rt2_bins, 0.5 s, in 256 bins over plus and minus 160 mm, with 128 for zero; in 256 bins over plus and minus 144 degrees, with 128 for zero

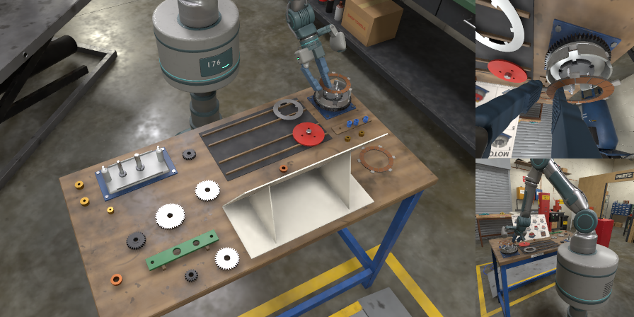R 552 221 102, 66 6 -75, 6 99 13, 23. Base. Camera 1384 -624 1084, -55 32 -77, 52 86 -1

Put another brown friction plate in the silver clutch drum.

0 128 128 104 128 128 128 254 128 128 128
